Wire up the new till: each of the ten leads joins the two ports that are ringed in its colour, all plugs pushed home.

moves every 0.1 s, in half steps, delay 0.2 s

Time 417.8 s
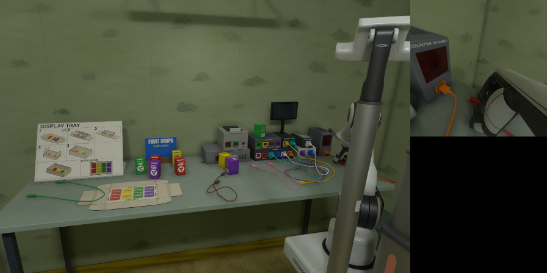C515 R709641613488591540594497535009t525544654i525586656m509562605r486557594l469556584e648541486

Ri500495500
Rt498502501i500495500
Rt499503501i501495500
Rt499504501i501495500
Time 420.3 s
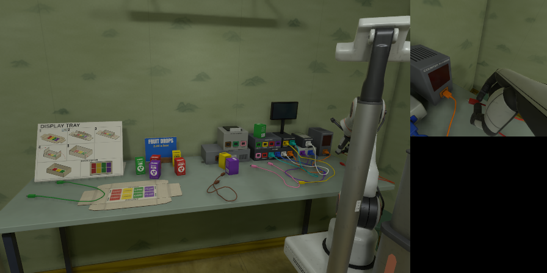C515 R704623607484591539592499538000t525550654i526578657m510564589r486561579l469560572e644533476

R412454457498486501500
R410458458498488501500
R405470464498492501500i505476483
R398484472
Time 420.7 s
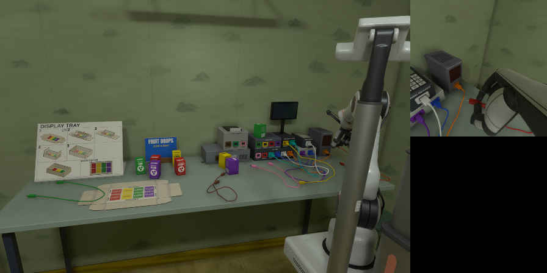C515 R688611597481591537589500546000t525550654i527578657m510564589r486561579l469560572e635526461

R393496478497500502500
R391502482498504501500
R392504484498504501500
R392504484500504503500
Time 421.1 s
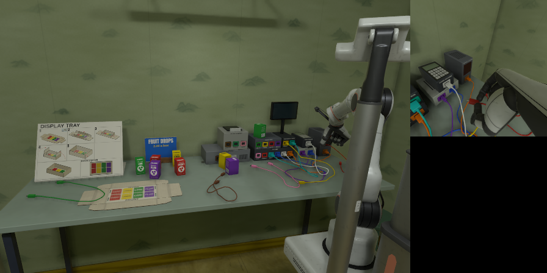C515 R670606591480591537587500548000t525550654i526578657m510564589r486561579l469560572e629523450

R394504483500504503500
R392504484498504501500
R393506486498504501500
R393506486498504501500
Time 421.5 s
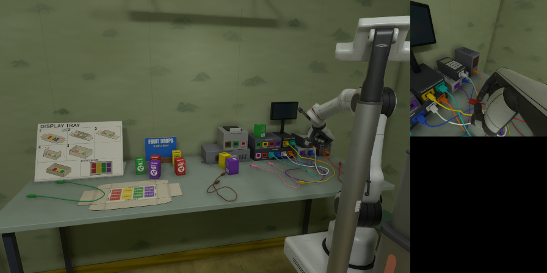C515 R647607588481591538589500545000t525550654i526578657m510564589r486561579l469560572e626523444

R394516493499508498500
R396530506501514494500
R406548521504520489500
R413560531508524487500
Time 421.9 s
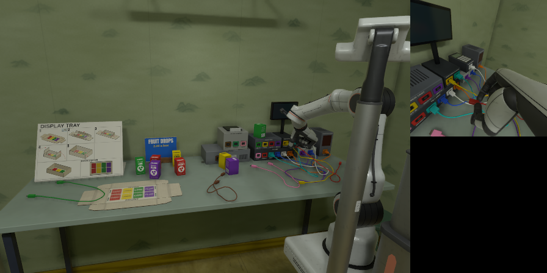C515 R625608585484591538591499541000t525550654i526578657m510564589r486561579l469560572e624523445

R419566536506524485500
R428562537505522486500
R445554537506516491500
R464546535504510495500
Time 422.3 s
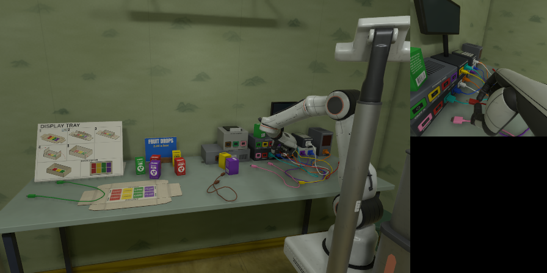C515 R604620591502590544597487523000t525550654i526578657m510564589r486561579l469560572e613528465

R481536532502504499500
R489524526
R497510515501500502500
R500502507
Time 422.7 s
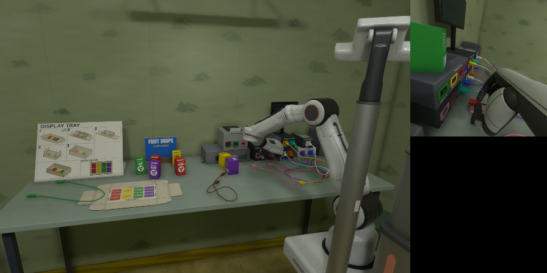C515 R596630598511589545597481513000t525550654i526578657m510564589r486561579l469560572e602537479

R501498504t504521489i504479487m500500499
Rt504517492i504483490m500501498r500502498l500501498
Rt503513494i502487492m500501497
R502498499t502511495i502489493m500500499l500500499
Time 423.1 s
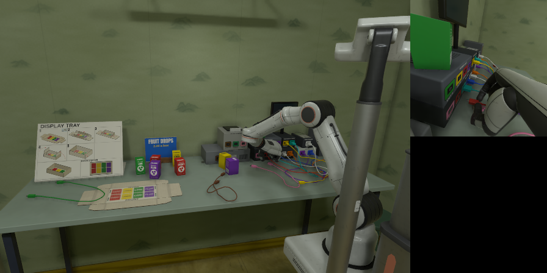C515 R594633601511589545597481513000t525550654i526578657m510564589r486561579l469560572e601539482

Rt502511495m500499501r499500500l501499501
hold
hold
R502498499m500500501r500499501l501500501
hold
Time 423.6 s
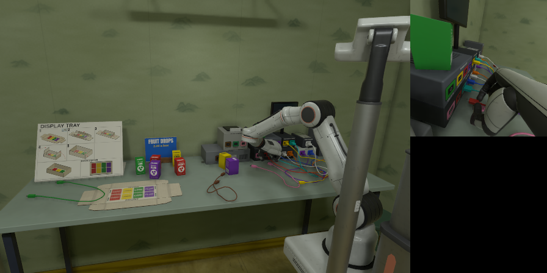C515 R594633601511589545597481513000t525550654i526578657m510564588r485562578l468560571e601539482

R504498499
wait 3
R500498507499500498500
R501498517499502498500
R499500521
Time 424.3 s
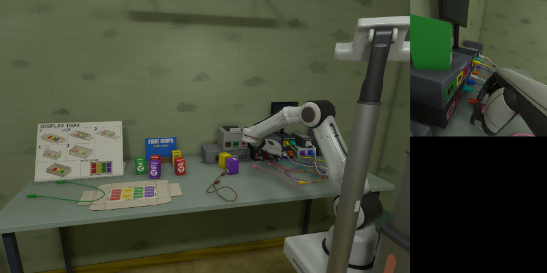C515 R595633601511589545597481513000t526550654i526578657m510564588r485561579l469560572e601538482

R499500518
R498496514502500499500
R498498511
R497498510
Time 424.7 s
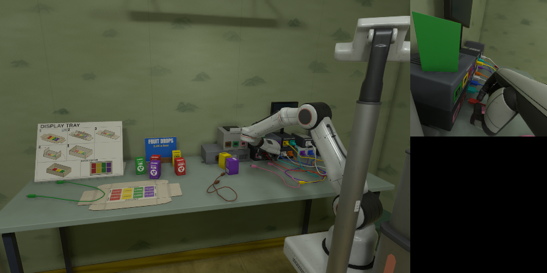C515 R594633605512589544597481512000t526550654i526578657m510564588r485561579l469560572e600541485

R499498508
R501498504
R502498503
Rt503514494i503486493
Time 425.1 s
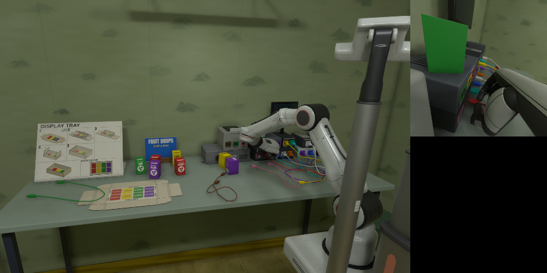C515 R594633608513589545597480512000t525550654i526578657m510564588r485561579l469560572e599543487

R500498503t503516492i503484491
Rt504519491i504481489
Rt504521489i504479487
Rt504524487i505477485
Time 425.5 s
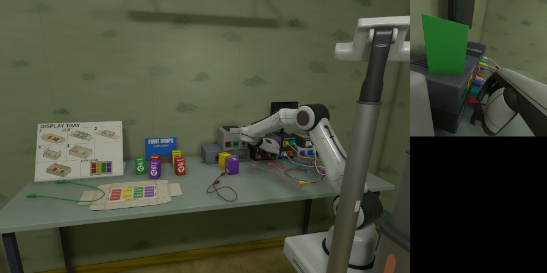C515 R594633608513589545597480512000t525550654i526578657m510564588r485561579l469560572e599543487

Rt504525486i505476484
hold
Rt505525487
hold
R498496504500502500500
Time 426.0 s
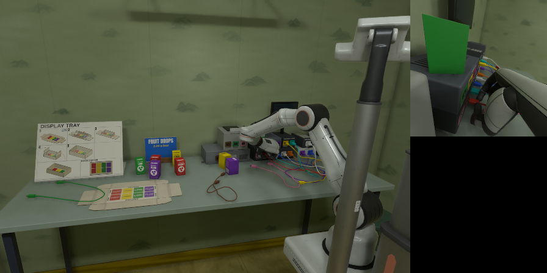C515 R594633609513589545597480512000t525551654i526578657m510564588r485561579l469560572e599543487

R498496507
R496498508500502500500
R497496510
R496496511
R497498510500502500500
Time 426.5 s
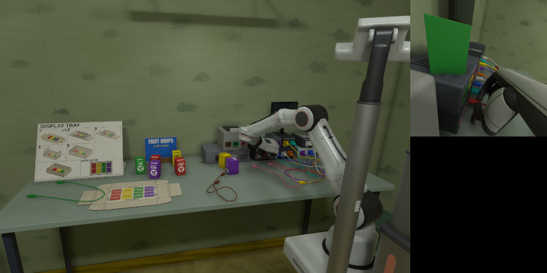C515 R593633609513589544597480510000t525551654i526578657m510564588r485561579l469560572e598544488

R497496510
R498496511
hold
R497496510t503524487i505475483
